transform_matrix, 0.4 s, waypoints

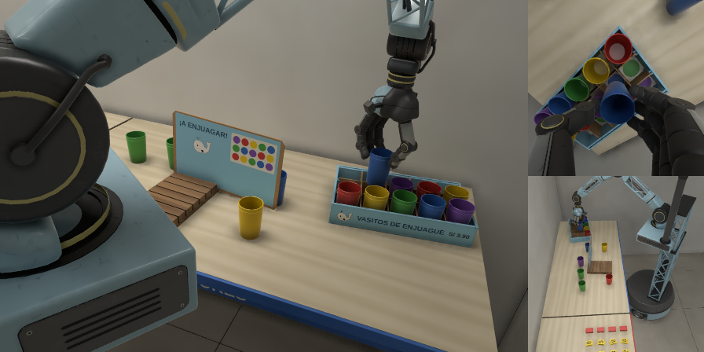R 826 161 165, 0 2 -100, 6 100 2, 51, tips 0 -36 175, 30 30 177, 0 38 178, -30 31 177. Base. Camera 47 -386 584, 53 70 -49, 82 -58 5
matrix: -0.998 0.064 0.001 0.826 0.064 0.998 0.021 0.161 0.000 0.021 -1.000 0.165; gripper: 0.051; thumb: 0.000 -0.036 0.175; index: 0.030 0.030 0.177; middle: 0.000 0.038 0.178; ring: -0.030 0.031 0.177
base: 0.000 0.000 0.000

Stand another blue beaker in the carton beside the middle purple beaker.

matrix: -0.998 0.055 0.005 0.826 0.055 0.999 -0.002 0.161 -0.005 -0.001 -1.000 0.105; gripper: 0.037; thumb: 0.000 -0.031 0.174; middle: 0.000 0.030 0.177; ring: -0.030 0.032 0.177
